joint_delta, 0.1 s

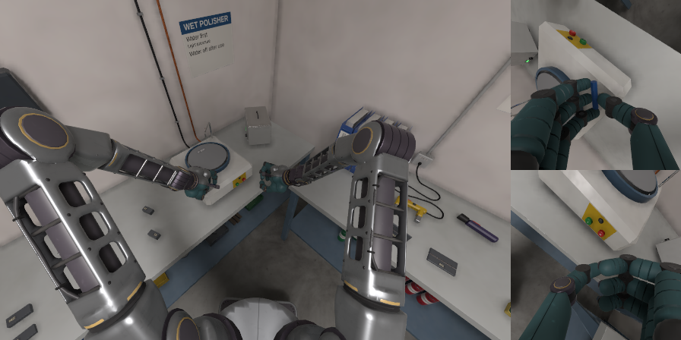R joints 0 55 -4 101 93 19 -98, 815 6 965, 41 54 -73, 89 -9 44, 0, tips 0 0 232, 37 17 173, 0 18 173, -37 17 173. L joints 25 32 10 122 37 -14 -73, 726 318 1032, 55 -5 -83, -82 17 -55, 9, tips 0 17 230, 37 -22 235, 0 -20 234, -37 -2 231. Torso joints 227. Camera 57 6 1928, 66 4 -75, 6 -100 0

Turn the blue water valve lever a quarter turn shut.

Rt500501500i500500500m500500500r500500500 L549498520479422578460491t500484493i500514495m500513495r500501500
